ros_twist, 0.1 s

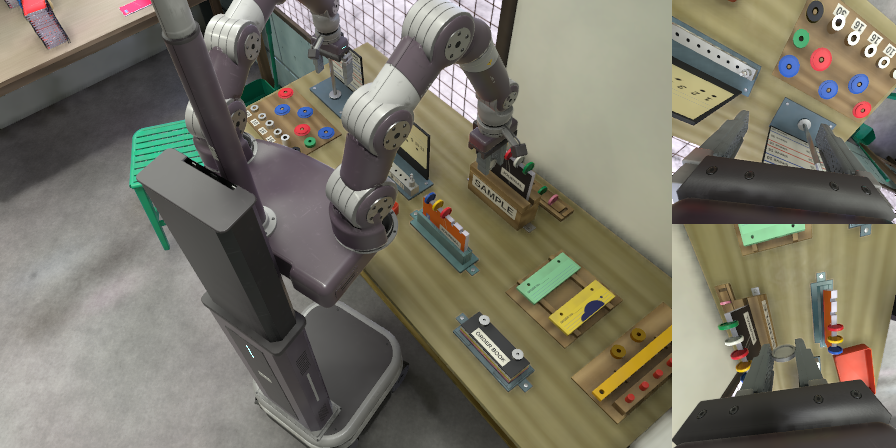R 400 -291 254, 8 -2 -100, -95 30 -8, 32. L 527 265 188, 0 0 -100, 0 100 0, 94. Base. Camera -425 -610 1239, 41 42 -81, 60 -79 -11

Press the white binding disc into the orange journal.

right_twist: {linear: {x: -0.214, y: 0.050, z: -0.093}, angular: {x: 0.03, y: 0.10, z: -0.04}}
right_gripper: {position: 0.000}
left_twist: {linear: {x: 0.000, y: 0.000, z: 0.000}, angular: {x: 0.00, y: 0.00, z: 0.00}}
left_gripper: {position: 0.094}
cmd_vel: {linear: {x: 0.000, y: 0.000}, angular: {z: 0.00}}
